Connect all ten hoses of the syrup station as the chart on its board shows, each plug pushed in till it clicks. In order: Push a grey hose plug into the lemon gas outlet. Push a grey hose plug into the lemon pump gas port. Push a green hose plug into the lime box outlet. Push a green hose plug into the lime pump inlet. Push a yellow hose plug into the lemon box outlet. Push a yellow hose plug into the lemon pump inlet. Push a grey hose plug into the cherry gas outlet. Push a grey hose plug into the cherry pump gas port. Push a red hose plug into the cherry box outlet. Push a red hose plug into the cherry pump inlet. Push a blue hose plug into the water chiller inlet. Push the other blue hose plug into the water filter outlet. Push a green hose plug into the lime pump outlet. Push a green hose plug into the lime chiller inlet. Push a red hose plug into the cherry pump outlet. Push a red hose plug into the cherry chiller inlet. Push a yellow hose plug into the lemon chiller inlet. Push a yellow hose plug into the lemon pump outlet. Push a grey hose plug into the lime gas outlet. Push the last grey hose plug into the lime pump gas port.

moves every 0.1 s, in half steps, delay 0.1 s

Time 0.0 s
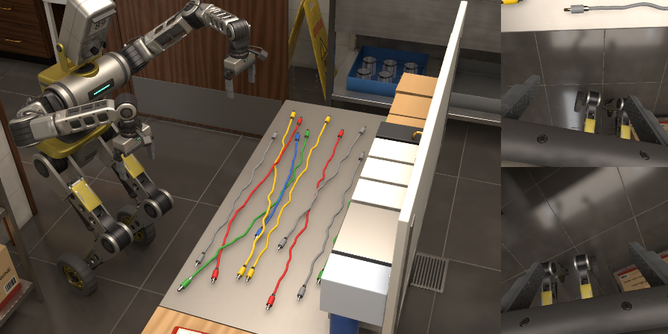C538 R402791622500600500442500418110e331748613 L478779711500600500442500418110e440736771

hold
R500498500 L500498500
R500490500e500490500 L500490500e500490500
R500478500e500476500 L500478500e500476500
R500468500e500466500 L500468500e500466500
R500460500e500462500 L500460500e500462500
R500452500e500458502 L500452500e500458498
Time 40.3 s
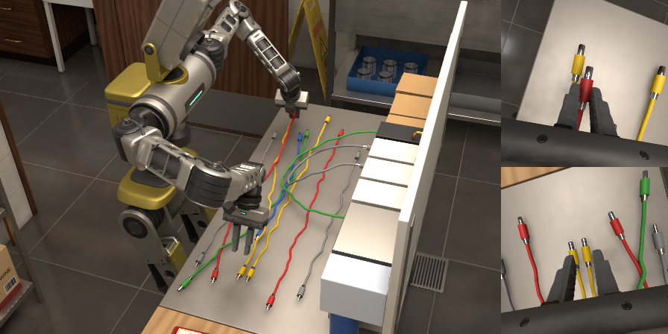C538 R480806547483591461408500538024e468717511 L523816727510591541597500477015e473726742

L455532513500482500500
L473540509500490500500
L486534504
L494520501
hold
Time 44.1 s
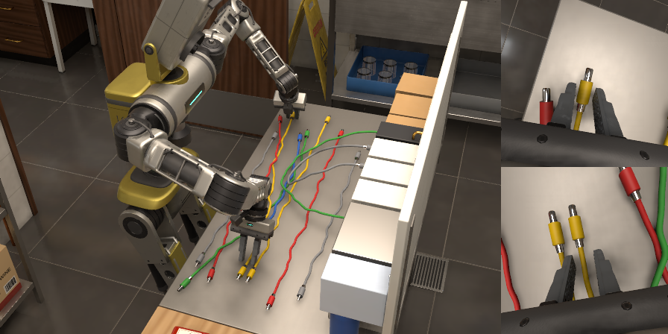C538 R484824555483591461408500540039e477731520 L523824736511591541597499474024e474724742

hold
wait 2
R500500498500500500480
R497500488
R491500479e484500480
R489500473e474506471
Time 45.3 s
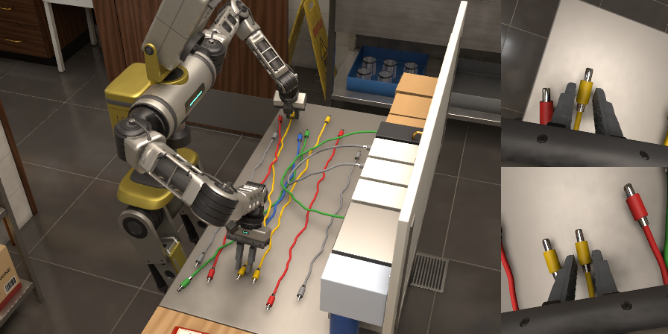C538 R481824547483591461408500540022e470733512 L523824736511591541597499474024e473725742

hold
R500500500500500500479 L500500500502500500477
hold
hold
hold
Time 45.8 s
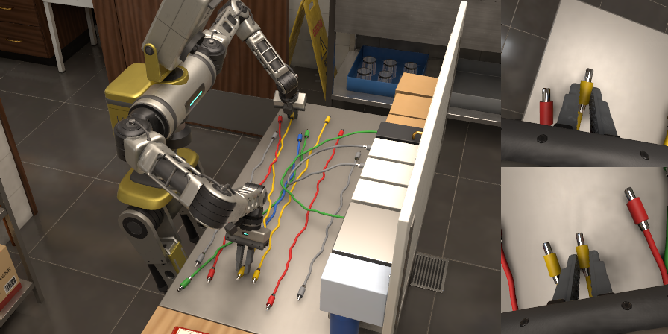C538 R481824546483591461408500540014e469733512 L523824736512590541597499474014e474725742

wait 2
R504474500502492496500 L504480498500508502500
R508448501503484492500 L507456493500516502500
R520424500505478487500 L509430489502522502500e449492510
R534408496506472485500 L511414487502528504500
R544404497506468485500 L516410486504532504500
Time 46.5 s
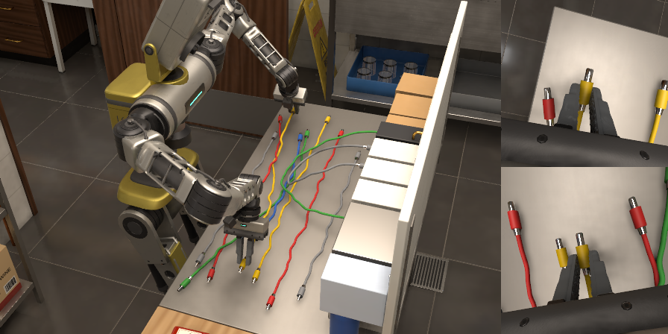C538 R483814546493592462405505530014e467726509 L525815734515590541593501464014e467723743

R549408502506468483500 L521412490504534504500
R553414508506468483500 L527416491504534504500
R556422514506468483500 L533422490504534504500
R555432522506468483500 L539432491504534504500e494506501
R554440528506468483500e488468501 L543438493504532504500
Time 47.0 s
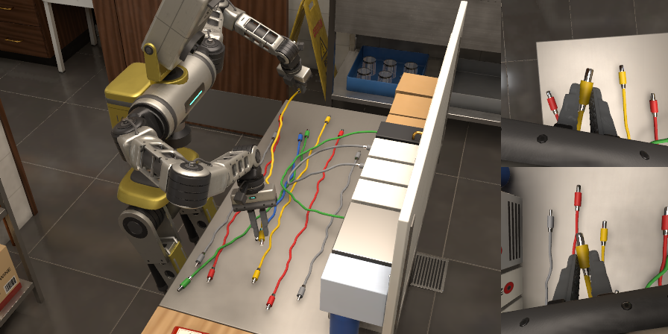C538 R497789548518594470402519501014e458710504 L531791731524589538577505437014e458720744

R548448533506468483500e490474501 L548444494504532504500
R546456535508468483500e492484501 L549452492504534504500
R543466537508468483500e491492495 L549460490504534504500
R543472537508468481500e496498498 L549466490502534504500
R543480537506468481500 L551472492502534504500
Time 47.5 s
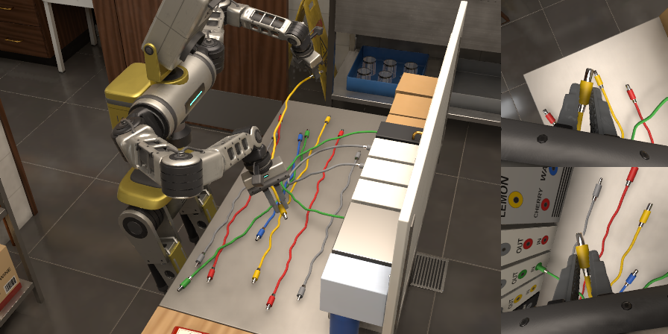C538 R510775557540590485410535474014e456705504 L544777729532589532554511416014e462722744

R543486537508468483500 L551476492504534502500
R541494540508466483500 L551484488504534502500
R539502538508466483500 L551490488504534504500
R535508540506468483500 L553496488504534504500
R533512542506468483500 L553498488504534504500
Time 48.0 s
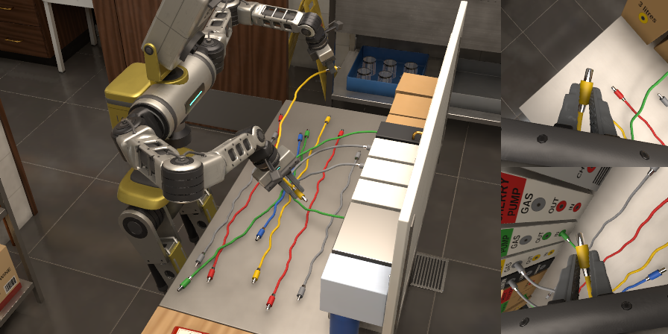C538 R521773568556583506430551451014e456708504 L558771727538589523524515404014e471722743

R529518545508468481500 L551504488504534504500
R527524545508468481500e510530499 L551508488504534502500
R528530547508468483500 L553514486504534502500
R530538553506468483500 L555520488504534504500
R539550560506470485500 L559528487504534504500
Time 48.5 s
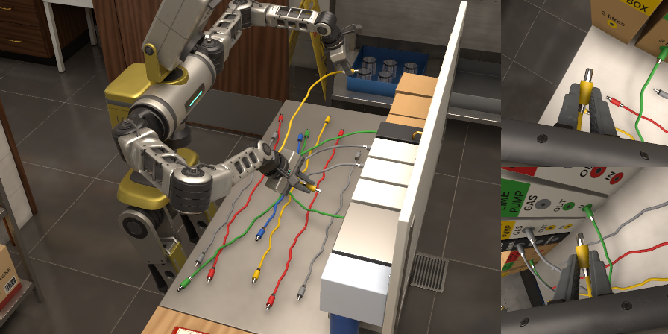C538 R528777579563573527454564438014e460716505 L571772724542590515495519402014e482724740

R548560565507476487500 L561540487504532504500
R560566562503484492500 L561556489502528504500
R567568553502492496500 L562570493502522502500
R568568548e554548566 L554580498502514500500
R568568546e551544573 L546586501
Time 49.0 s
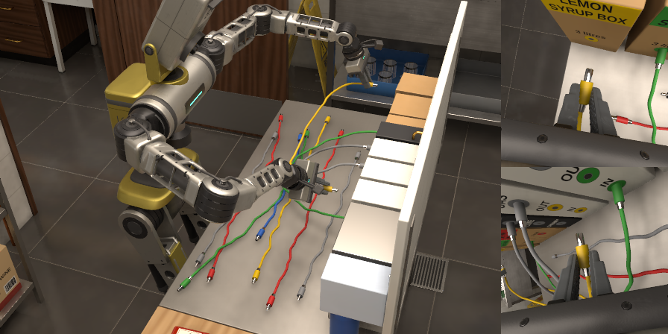C538 R543795597563564545476570433014e473732516 L589786721541591505465521409014e497727733

R566566545 L541584503
R561560541 L535578504
R546544531 L527560503
R530528519 L518540502
R515512508 L508518501500502500500
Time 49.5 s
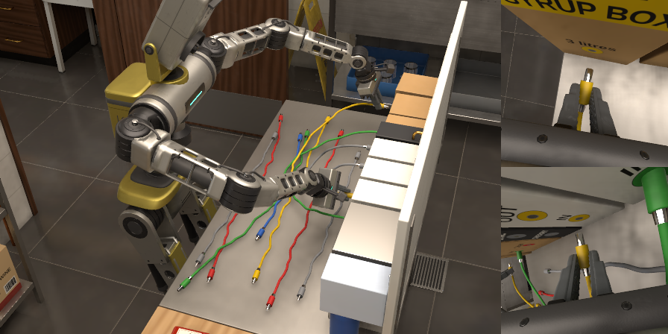C538 R559811608563564545476571433014e483742535 L600807721541591504463521410014e508735723

hold
hold
R500500500
R502500498 L502500500
R511504493 L511500495502498502500
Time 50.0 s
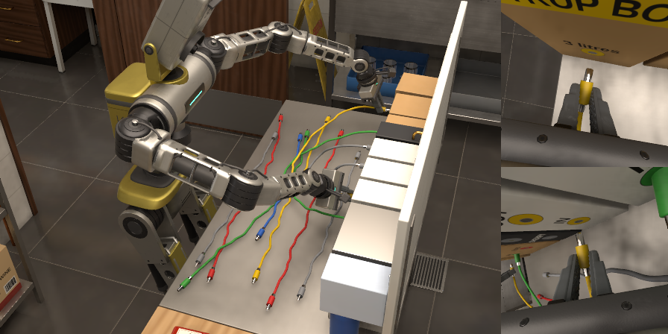C538 R561813609563564545476571434014e484743537 L601810721541591504462521410014e510737721

R521504490500500502500 L521498490
R523504489 L525500489
R523500489 L523500491e523502473
R523498489500502498500 L523498489e523500471
R528498485500506498500 L525498487500500498500
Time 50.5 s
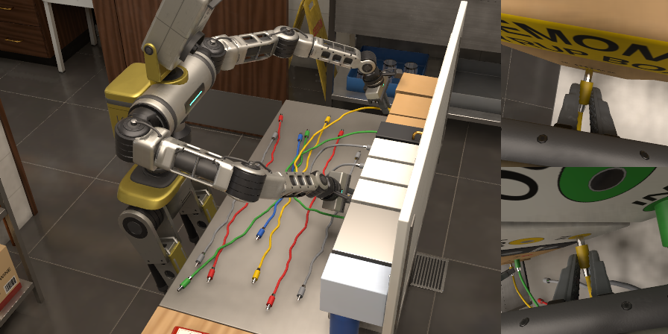C538 R566813608562564545476571434014e487740540 L606810719540592505462521410014e515738715

R534496478498508496500 L530494480497500494500
R537496474495508495500 L531492476495502491500
R547494468495510491500 L535492472493504489500
R556494463493512491500 L542490467494504487500
R556494463489512493500 L539490469500504486500
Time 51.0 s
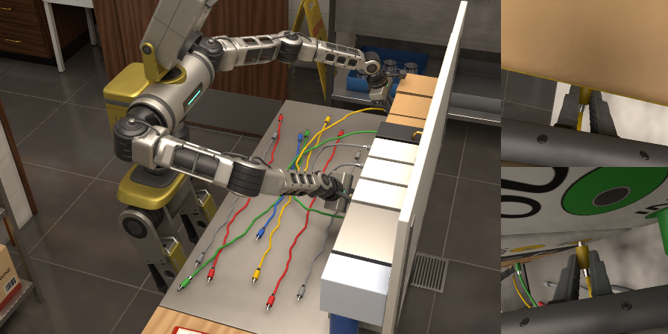C538 R568813607563564544475571434014e487739543 L609810718541591504463521410014e518740709

R543496469483510496500 L533490474506504483500
R545498469478510499500 L533492474512504482500
R545500469476510501500 L533494476516506480500
R545500469478510501500e510484537 L535494476512506481500
R543500469482508498500 L535494476506506483500
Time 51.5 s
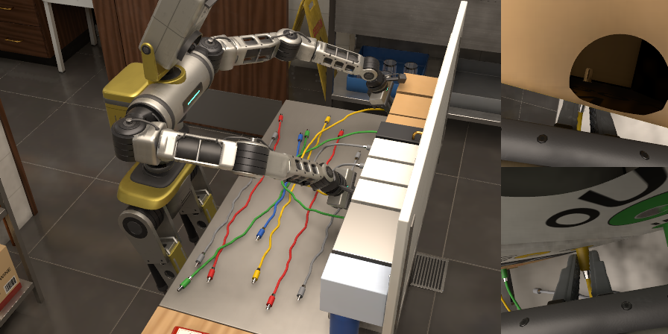C538 R569813606561571534472560425014e491732551 L610810717546587516465535413014e518739711

R543500471
L535494476499506488500
R543500471
hold
R541500471 L533496476
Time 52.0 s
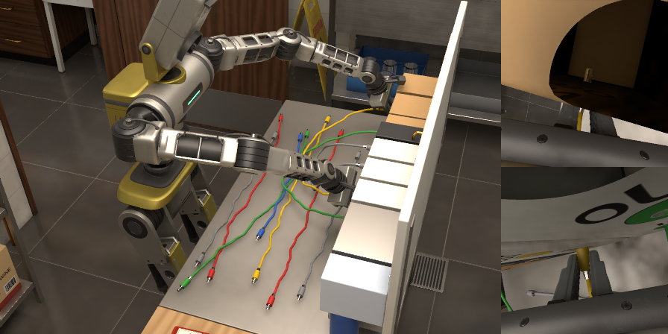C538 R569813606560574532471557423014e491731553 L610810718547586520465539415014e518738711

R532500478496506496500e498510496 L526496483497504492500
R522500485498504498500e497518488 L519498488499502494500
R513500492500502498500 L511498495500502496500
R505500495502502500500 L506498497500500498500
R504500496 L506498497500500500500
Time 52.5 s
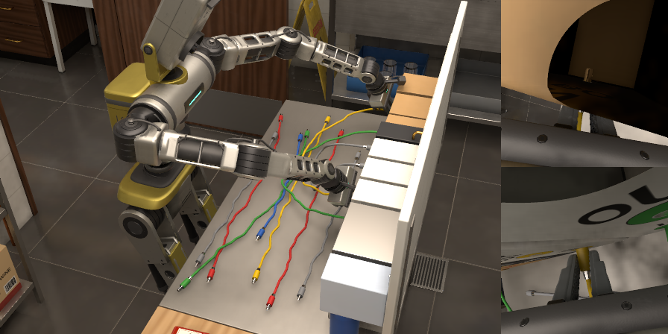C538 R569813606559574531471556423014e491732551 L610810718547586520465539415014e517738712

R504500496500502500510 L506500497500500500510
R504500498500500500509 L506500499500500498509
L502502500
hold
R498498500 L496496500
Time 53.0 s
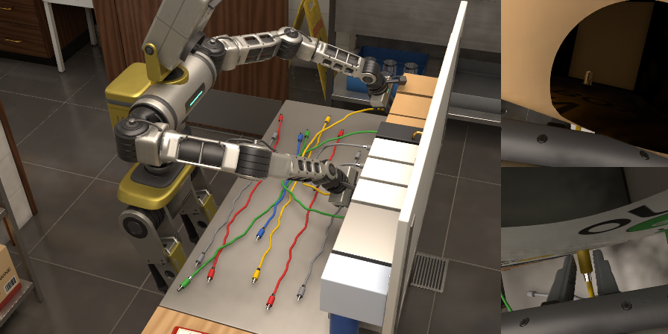C538 R569813606560574532471556423023e491732550 L610810717547586520466539415023e517737713

R487488493 L489482495
R474470485 L481464490
R459448479 L468442484498498500500
R448434472 L461430478498492500500
R440426469 L460430470496484498500
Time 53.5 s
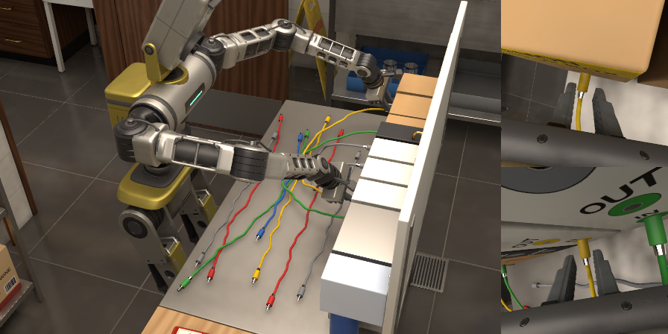C538 R563805602560574532471557423023e489727542 L605800715547586520467539414023e513733719

R438424469 L462438464494476497500e482472522
R438424469500502500500 L468450464493470495500
R438426467500504502500 L474462463493468495500
R443432458499512506500 L478472464492468497500
R450442451497522510500 L482474464491470495500
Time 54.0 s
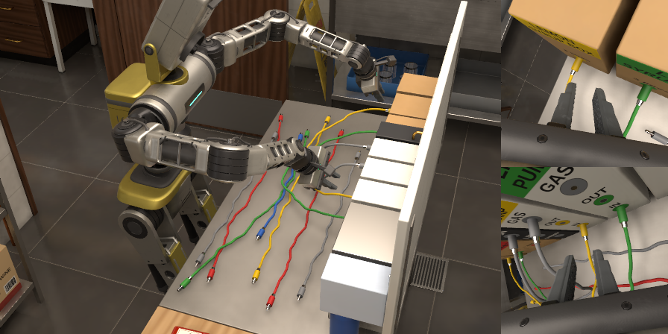C538 R546784593560574530469556424023e479712524 L596786705545585527491534407023e508727724

R462460452495528513500 L480476466491470495500
R475478455494532515500 L480478466494468497500
R485490459494534515500 L482480464494468497500
R489494461496534515500e497474508 L479482462491470495500
R487496461496532515500 L478482464491470495500
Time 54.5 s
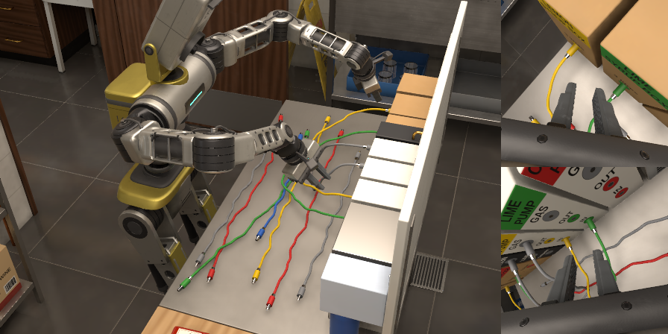C538 R538776581556582510442548434023e472702519 L591780695539586534521527406023e511726721

R487500459494532515500 L478482464491468495500
R487504459494534515500 L479484462493468495500
R487506459495534513500 L479486462494470497500
R487510459495532513500 L477486462492470497500
R485512457494532515500 L477488462491468495500
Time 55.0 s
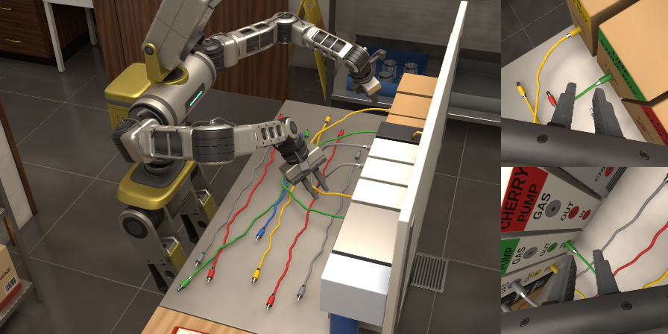C538 R535777569545589490419536454023e472698521 L585775685533586538548519414023e516726716

R485516459494534515500 L477492460493468495500
R485520459495534513500 L477494460493468495500e517494476
R485524457495532513500 L477494460491470495500
R485528457494532515500 L475494461491470495500
R485530457494532515500 L475498461492468497500
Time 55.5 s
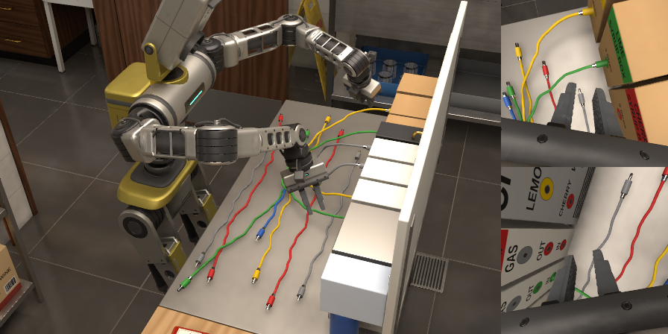C538 R531782558527592474405523481023e474699523 L579773674526588540572510432023e520725710

R485534457495532513500 L477502458494468497500
R485540455495532513500 L477504458493470495500
R485542455495534513500 L475512459491470495500
R485546457493534513500 L477534460492470497500
R485550455494532515500 L480558466494474497500e509522477
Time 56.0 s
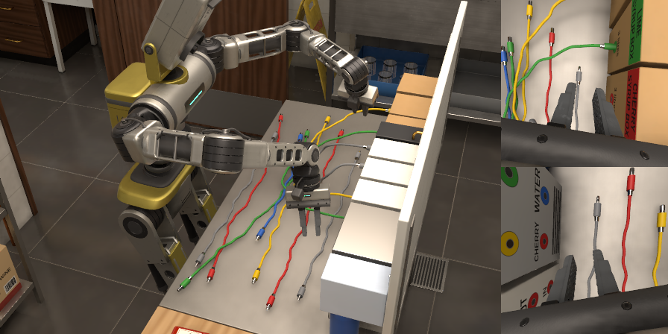C538 R527792546505593464401510511023e477705523 L572775663518590540589502455023e524727703

R485552457495530513500e510548499 L488574479496484496500e504524485
R485550461495528511500e505554493 L495578493
R488538469497522508500e506542497 L500564498
R493526479499516506500e504524502 L500546500500500500500
R497514490e502510502 L500524500
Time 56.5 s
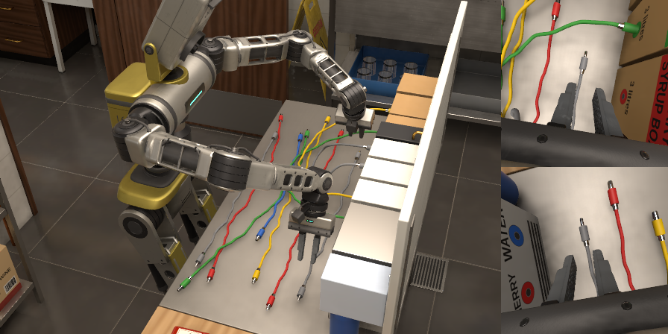C538 R523805536486591461406500535023e479717523 L570793659515590540593500465023e525733699

hold
R500498500498500500500
hold
R500500500500500500500
R500502500 L500502502
R500508498494498503500 L503518508
